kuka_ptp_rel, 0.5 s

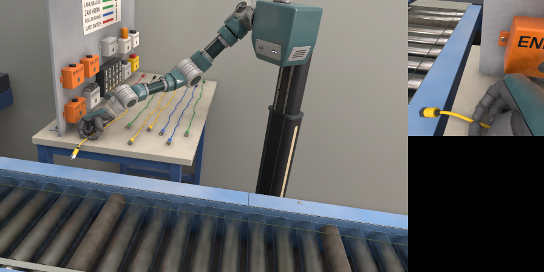R joints 36 18 -27 55 1 -43 87, 742 -220 847, 43 35 -84, 62 -78 -1, 0, tips 18 37 107, 19 51 108, 7 44 65, -10 40 58, -21 40 52. Torso joints 804. Base. Camera 1139 989 1486, -56 -71 -43, -81 58 9

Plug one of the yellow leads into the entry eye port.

PTP_REL {A1 -0.21, A2 0.87, A3 0.48, A4 3.69, A5 0.97, A6 -3.13, A7 -0.89}
SET_thumb({thumb_x -0.4, thumb_y -2.9, thumb_z 0.7})
SET_index({index_x 0.1, index_y 2.5, index_z 1.2})
SET_middle({middle_x 0.1, middle_y 0.8, middle_z 1.1})
SET_ring({ring_x -0.9, ring_y 1.8, ring_z 0.4})
SET_little({little_x -0.4, little_y 1.0, little_z 0.0})
